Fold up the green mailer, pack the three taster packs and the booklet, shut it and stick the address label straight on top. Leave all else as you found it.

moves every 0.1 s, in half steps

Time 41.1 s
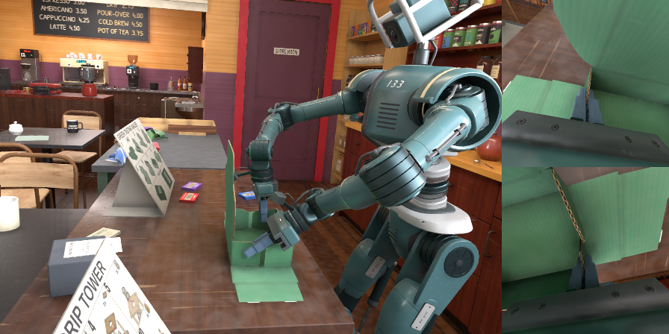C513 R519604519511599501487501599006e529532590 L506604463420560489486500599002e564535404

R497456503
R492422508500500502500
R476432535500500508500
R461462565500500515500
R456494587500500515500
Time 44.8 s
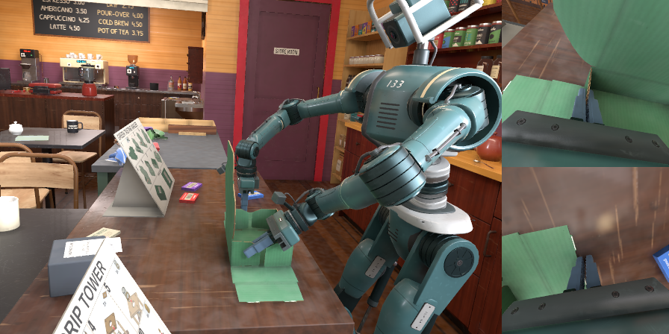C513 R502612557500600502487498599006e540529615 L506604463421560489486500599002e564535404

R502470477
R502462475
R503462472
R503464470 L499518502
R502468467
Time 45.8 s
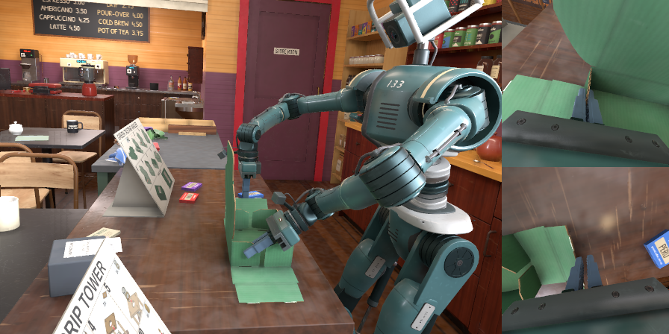C513 R502598553500600500486500599009e539524615 L505604462421560488486500599002e564535404

R492540543
R494554532
R496554517e504512501
R497542505
R498526500
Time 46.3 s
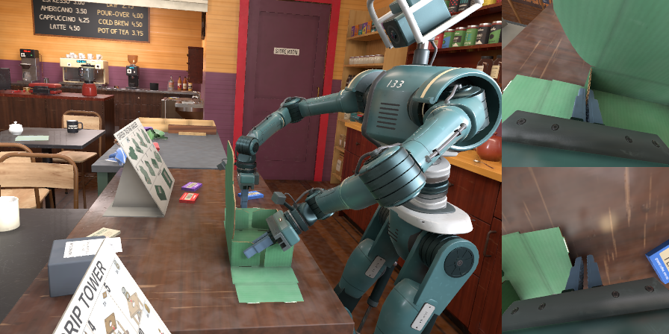C513 R501609559500600500486500599009e542527617 L505604462421560488486500599002e564535404

R500514498
R499506496498500499500
R499498488485500498500
R501492481470500495500
R503486479464500495500
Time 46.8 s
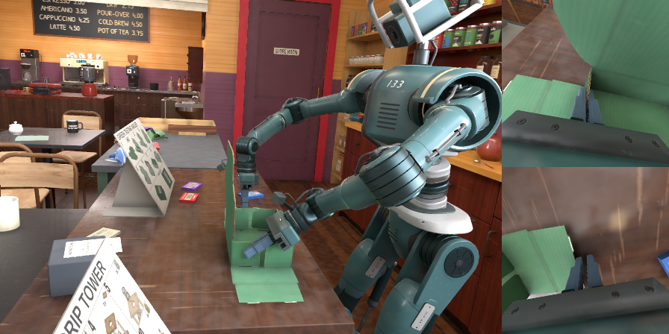C513 R502609557502599486486514598008e544528619 L505604462421560488486500599002e564535404

R503482479463500493500 L499518502
R504478474463500493500
R504476468464500495500
R504474460466500494500
R505476453470498495500
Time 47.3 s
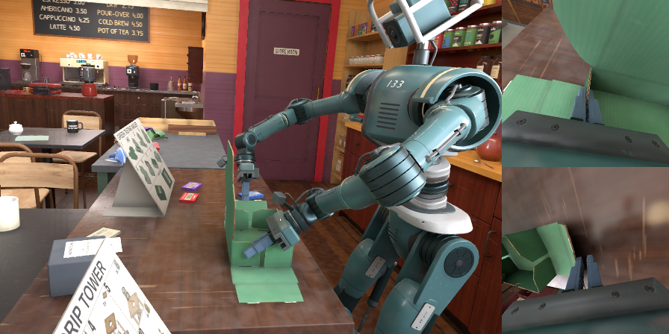C513 R503602550506589455488545588008e550529625 L505604463421560488486500599002e564535404

R505480453479500497500
R506488451487500497500
R506498451
R506512457e483504482
R503528479
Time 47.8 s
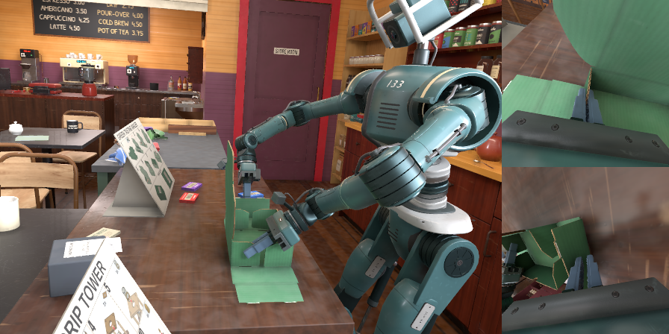C513 R504600539507585448488553584008e548531622 L505604463421560488486500599002e564535404

R500540498504500501500
R498544507515500502500
R498542509528500503500
R497534505543498506500 L499520502
R498526500558498508500
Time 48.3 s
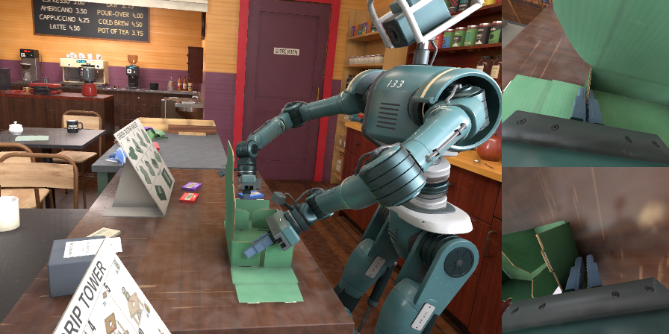C513 R504609541504595470487530594008e543532617 L505604463421560488486500599002e564535404

R498518490560500510500
R497512488551502508500
R497508488530500505500e469494448
R497506488
R498496490489500499500
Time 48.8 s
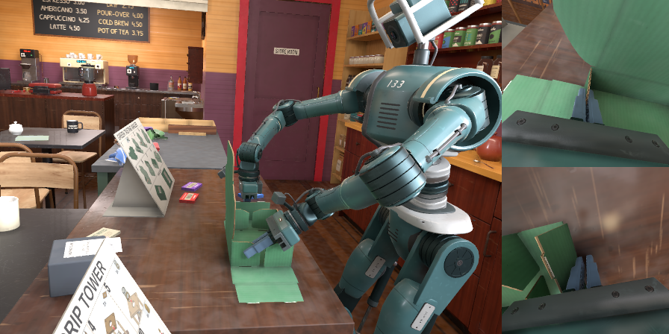C513 R504610540500600500486500599006e534530604 L505604463421560488486500599002e564535404

R498482490474500496500
R500472485461500493500
R501470481451498492500 L499518502
R504472474440498490500
R506474468434500490500
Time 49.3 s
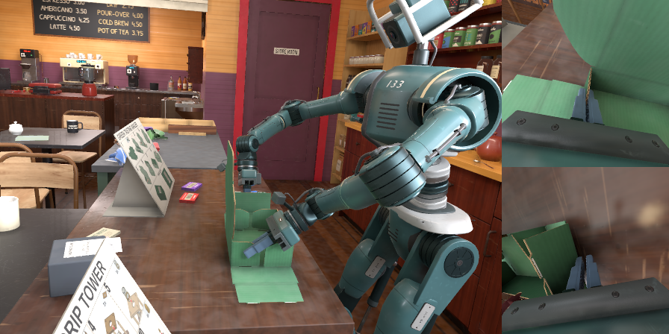C513 R504603538506591460487541590006e542530617 L505604462421560488486500599002e564535404

R506480466434500490500
R504486468440498490500
R503496479459498494500
R503504487479500497500
L500520502
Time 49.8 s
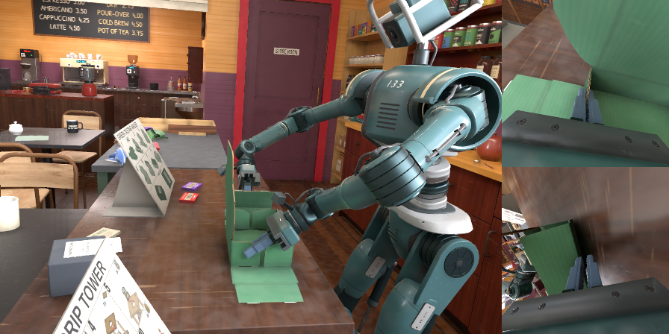C513 R505600534509570429490572569008e551537623 L505604462421560488485500599002e564535404

R502506491
hold
hold
R500506494500500500528
hold
hold
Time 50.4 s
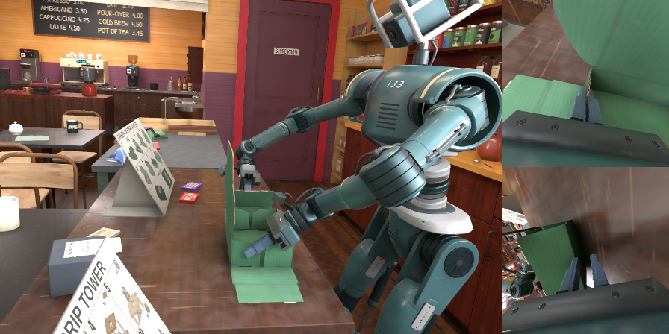C513 R505599534509569428490572569025e551537623 L505604462421560488485500599002e564535404

hold
hold
hold
R502506491498498499500
R504504483491498496500
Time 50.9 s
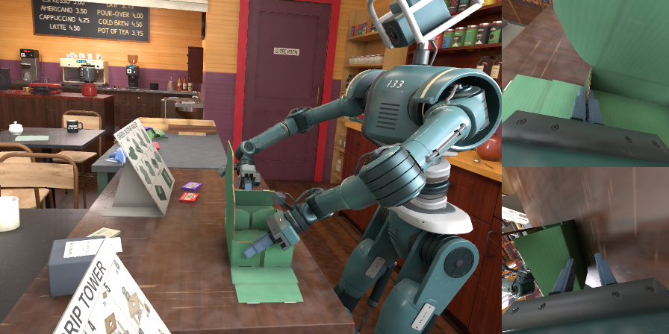C513 R505599533510567427490574567036e551538623 L505604462421560488485500599002e564535404

R503496472491498496500
R505484464500500500500e485492489
R505478455513500503500
R506480449523500502500
R504484450528500505500
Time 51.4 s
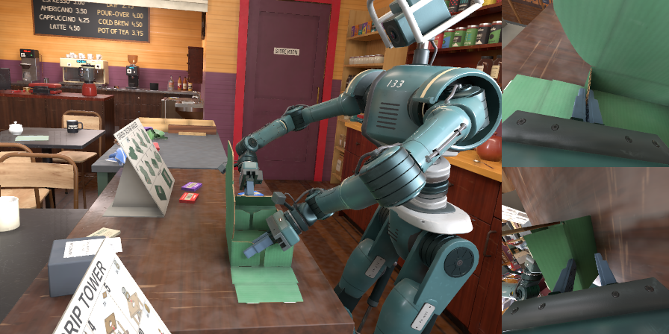C513 R506594522509573432490568572036e546535619 L505604463421560488486500599002e564535404

R501488454533500510500
R497492462537502516500
R493498465536502522500
R487506474534504531500
R482516484534506539500e468480454
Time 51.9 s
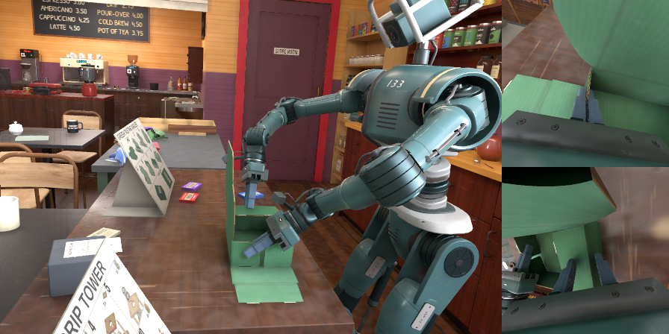C513 R506593514491591459481539590036e535528608 L505604463421560488486500599002e564535404

R480528495534510545500e474492453
R478538501531512548500
R478548510529514549500
R480558517530518546500
R484550518523516535500
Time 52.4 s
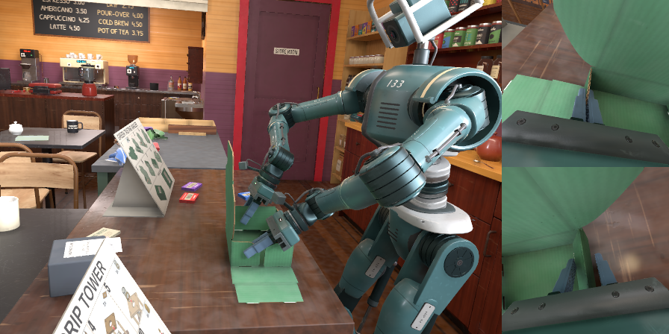C513 R502604515450586488484504599037e530532595 L505604463421560488486500599002e564535404

R490526511513508517500
R495514512505504505500
hold
hold
hold
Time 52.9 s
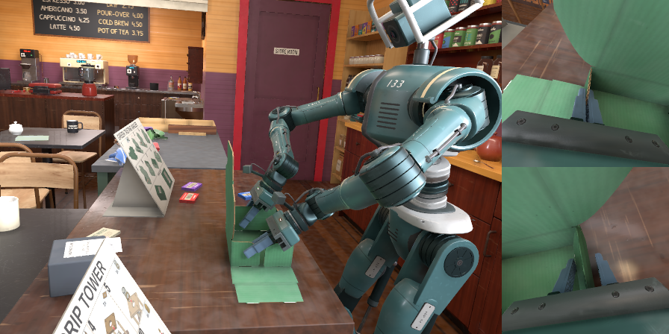C513 R501606515445583491486501599037e530535592 L505604463421560488486500599002e564535404

hold
hold
hold
R496504507503500497471
hold
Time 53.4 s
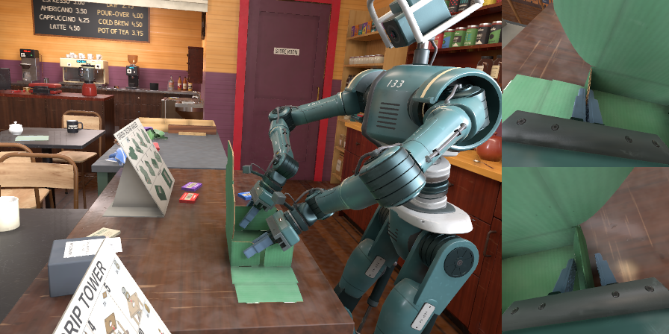C513 R501606515446584491485501599032e530535592 L505604463421560489486500599002e564535404

R496500507
R494498510
R494496508
R497496503
hold
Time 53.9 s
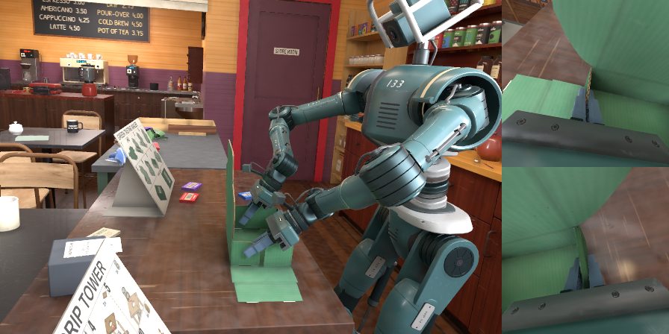C513 R501605516446584492486501599012e530534592 L505604463421560490486499599002e564535404

hold
R496500501502500500496
hold
hold
L500520498498500499500
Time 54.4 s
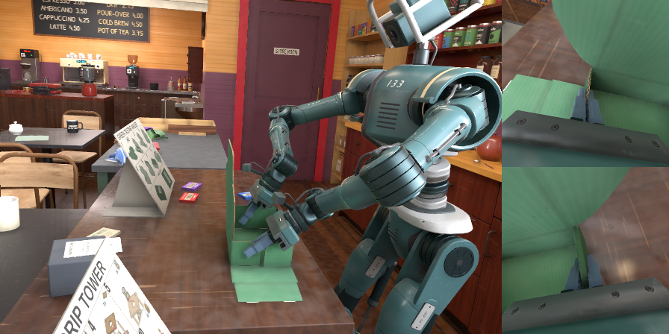C513 R501605516446584492486500599010e530534592 L505604463421560490486499599002e564535404

R498502500500500500500
hold
hold
R498500499
hold
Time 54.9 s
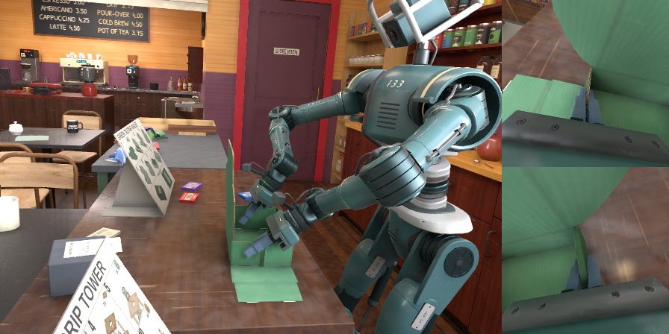C513 R501605516446584492486500599010e530534593 L505604463421560490486499599002e564535404

hold
R498504499
R498518499
R498534499
R500540498
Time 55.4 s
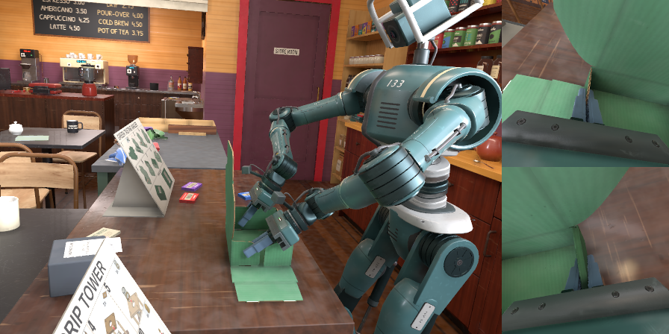C513 R500607516445583491486502599010e531536593 L505604463421560489486500599002e564535404

R502542500504500499500
R502540500
L501522498
hold
hold
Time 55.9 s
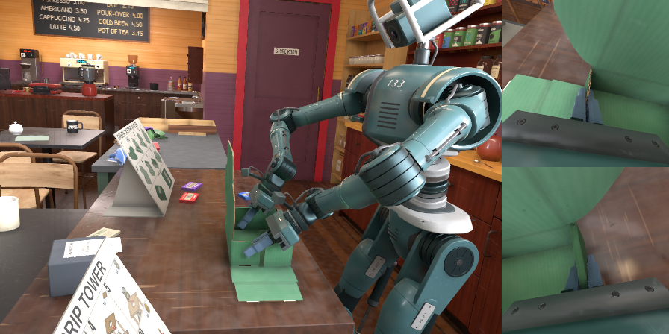C513 R501608516447584492487501599010e531537592 L505604463421560489486500599002e564535405

hold
R500520498502500501500 L500516498500500500510
R498512500500500500500 L501502498500500498507
R498510499 L505464495501500496500
L512424489500500492500e507448471
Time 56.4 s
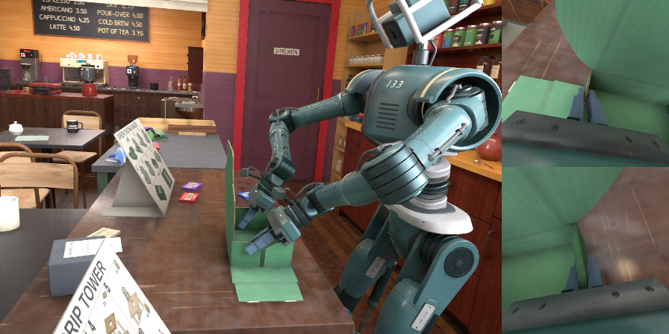C513 R501608516448585491486502599009e531537593 L506599462423563489486500599008e564533403

L532432469503500472500e522426455
L555466447507500453500
L561492429508500442500
L552508421510500440500
R499514502 L535522409510500442500
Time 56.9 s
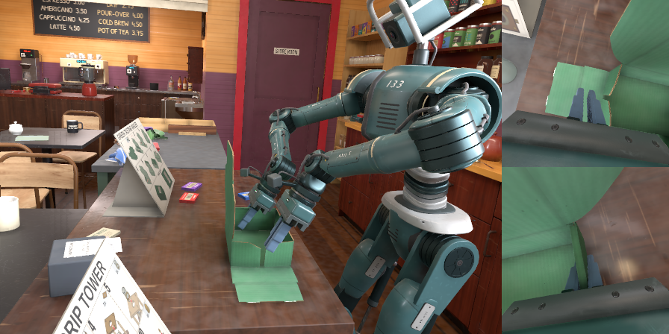C513 R501608516448585491486502599009e531537593 L519593446458591493486501599008e576516390

R499518502 L519534396509500446500
R499520502 L508544393508500451500e520484489
L504550400507500453500
L502554432505500464500
L503558464504500476500
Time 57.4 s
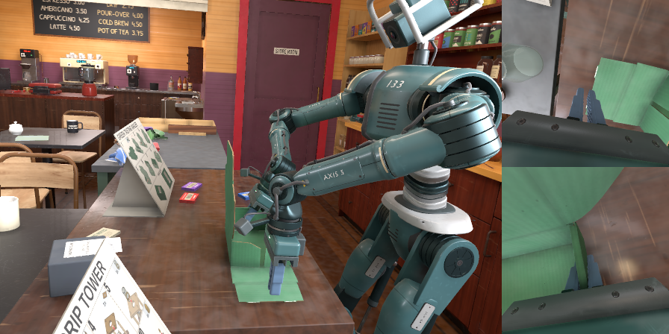C513 R501608516448585491486502599009e531537593 L521605422497600499486500599008e580513387

L501540487501500489500
L499518496501500496500
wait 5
L498502499
hold
hold
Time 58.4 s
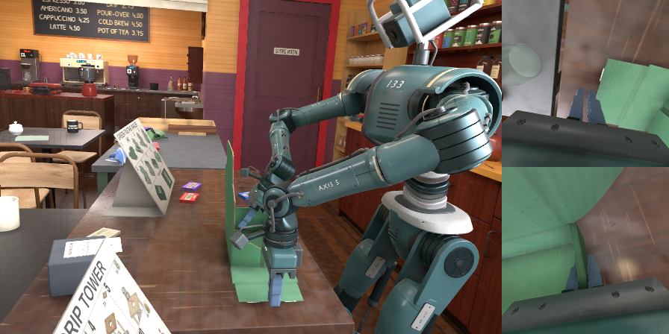C513 R500608516448585491486502599009e531537593 L521609421500600500486500599008e578516388

L498502500
hold
L498508500
L499518502
L499522502
L499520504
L498514507
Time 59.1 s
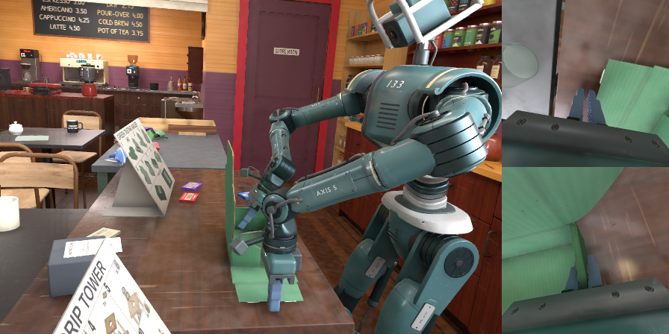C513 R500608516448585491486502599009e531537593 L521612422500600500486500599008e577518389

L497508511
L496504516
L495504522
L495504522
hold
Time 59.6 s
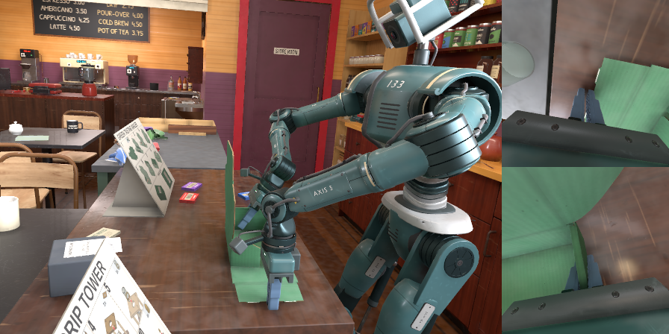C513 R500608516448585491486502599009e531537593 L521613424500600499486501599005e575518390

hold
hold
L496488517e496490501
L495472522
L494462524
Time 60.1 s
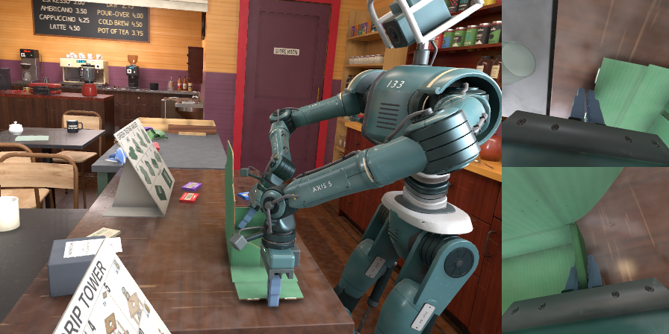C513 R500608516448585491486502599010e531537593 L521610424500600498486502599006e575516390

L494462526
L495464528
L494468532
L494474534
L495480528
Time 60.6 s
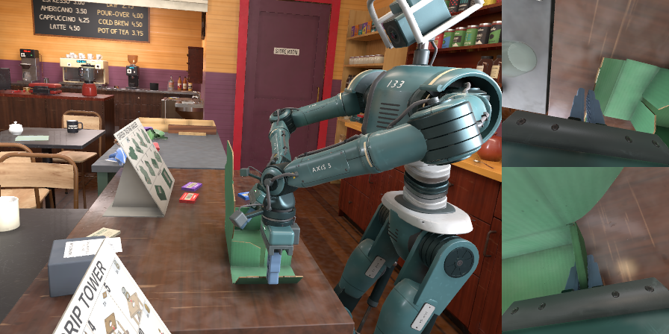C513 R500608516448585491486502599009e531537593 L520600429500600499486501599006e575513390

L500488506
L503498479
L506518459
L505540455
L504552466e504516499
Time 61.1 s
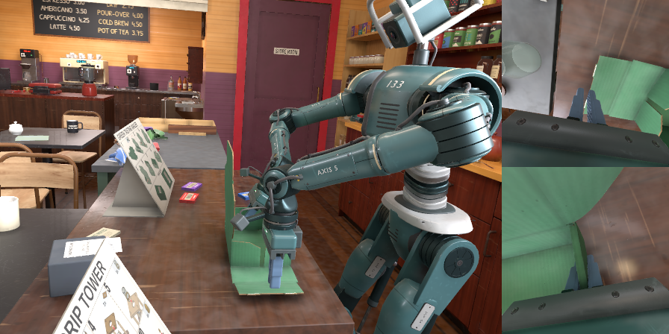C513 R500608516448585491486502599009e531537593 L521602424500600500486500599008e578514388

L500554482e489512507
L499542494e491514506
L498526500e491514506
L498512500
L499506504502500500500
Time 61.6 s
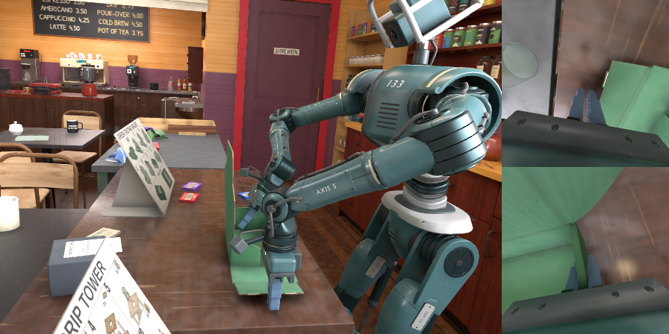C513 R500608516448585491486502599009e531537593 L521611422500600500486500599008e577517389

L499498511515500502500
L495490520528500505500
L495484520536500505500
L495482520538502505500
L495478522536502505500
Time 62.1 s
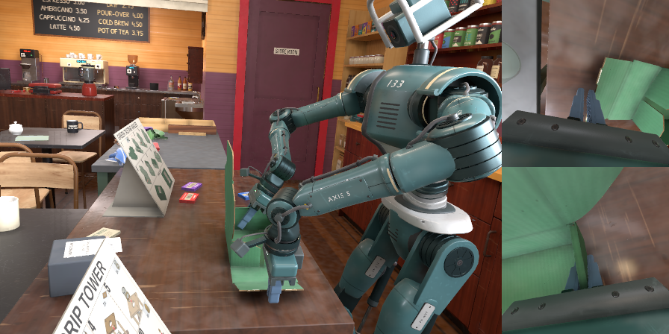C513 R500608516448585491486502599009e531537593 L521608426497597524487475596007e583518386

L495474528536500505500
L493474537534500506500
L492476541530502505500
L491480546521502503500
L492486549513500501500
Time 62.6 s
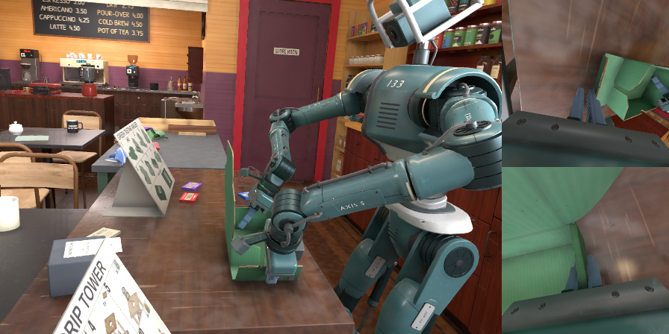C513 R500608516448585491486502599009e531537593 L520601435493586550489449585008e587520385

L492498549e483496506
L492510541
L495528522
L499542502495500497500
L500546494485500498500
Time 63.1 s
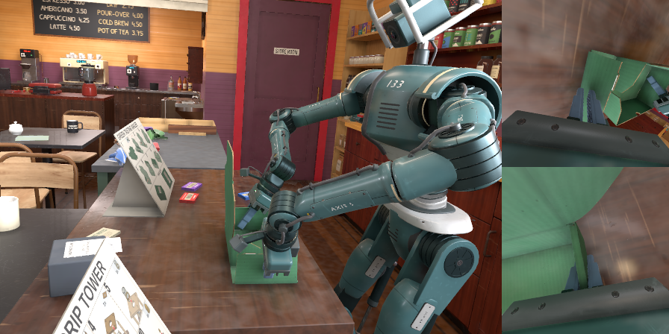C513 R500608516448585491486502599009e531537593 L518605442493586551488448585008e583522387

L500542494474500494500
L501534496457500492500
L498526500444500489500
L498518509442500490500e423476546
L495514514449500492500e424480552
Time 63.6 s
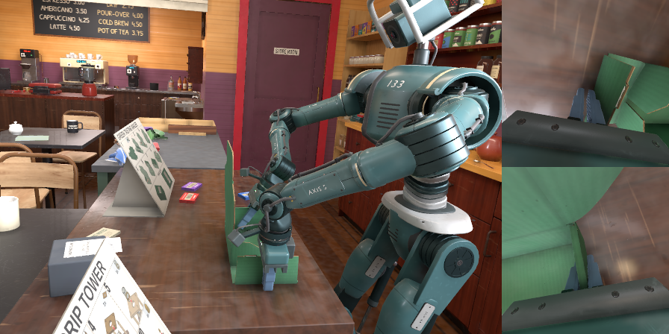C513 R500608516448585491486502599009e531537593 L519612441498599514486486598007e570518394

L497512511468500496500
L497508511491502498500
L496498509511502501500
L498484509526500504500
L497472513539500507500
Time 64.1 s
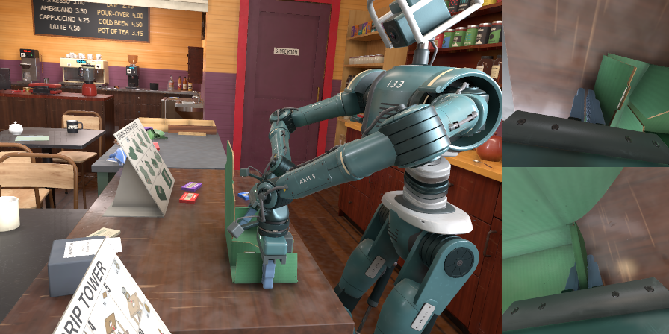C513 R500608516448585491486502599009e531537593 L519610441499600507486492599007e568516395

L497468519549502506500
L496470526558502508500
L495474530565500511500
L495480530565500511500
L496486526560502510500
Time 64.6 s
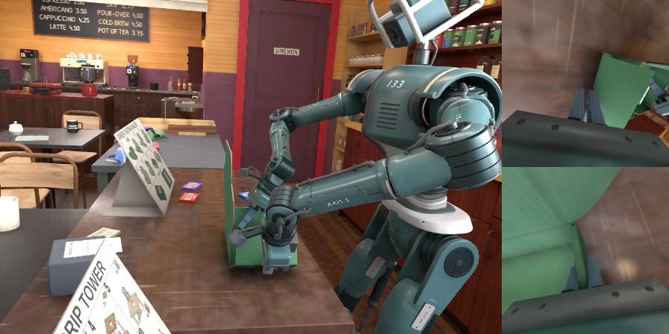C513 R500608516448585491486502599009e531537593 L518602445492583555488444582007e583522387

L496494517543502506500
L499502511521500503500
hold
hold
hold
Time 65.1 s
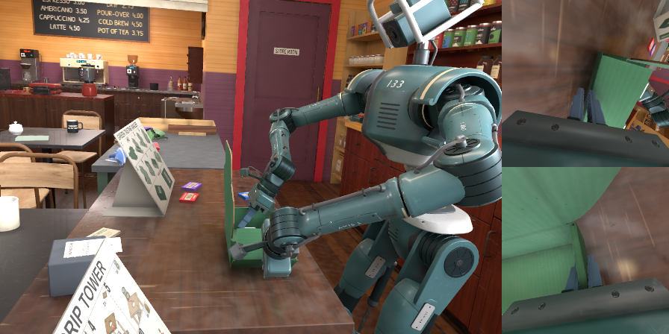C513 R500608516448585491486502599009e531537593 L518601447490570571490429569008e586527386

L499504504502502500528
hold
hold
hold
hold
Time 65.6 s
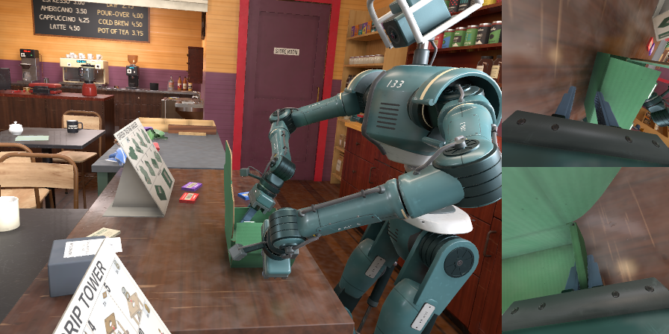C513 R500608516448585491486502599009e531537593 L518601447490569571491428569036e586527387

hold
L498502509502500500500
L498500517511500501500
L496492526e493504504
L494482534e486486501
